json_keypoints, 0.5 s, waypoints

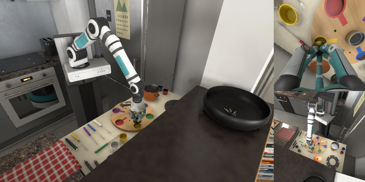R 586 229 101, 0 0 -100, -21 98 0, 15, tips 0 -15 146, 15 -5 146, 9 13 147, -9 13 146, -14 -5 146. Base. Camera 1231 -127 809, -73 40 -55, 48 88 0
{"arm": {"points": [585.2, 228.9, 221.3, 589.6, 211.3, 101.3, 582.0, 245.8, 101.2], "thumb": [0.0, -14.6, 145.8], "index": [14.9, -5.1, 146.4], "middle": [9.3, 13.3, 146.5], "ring": [-9.2, 13.1, 146.3], "little": [-14.1, -4.9, 146.0]}, "base": [0.0, 0.0, 0.000]}

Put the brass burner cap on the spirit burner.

{"arm": {"points": [462.0, 258.4, 219.2, 466.0, 248.3, 99.3, 458.2, 267.2, 99.2], "thumb": [0.0, 7.5, 130.7], "index": [-16.0, 7.1, 121.3], "middle": [-8.7, -15.6, 121.5], "ring": [8.9, -13.8, 121.3], "little": [14.9, 7.3, 123.0]}}
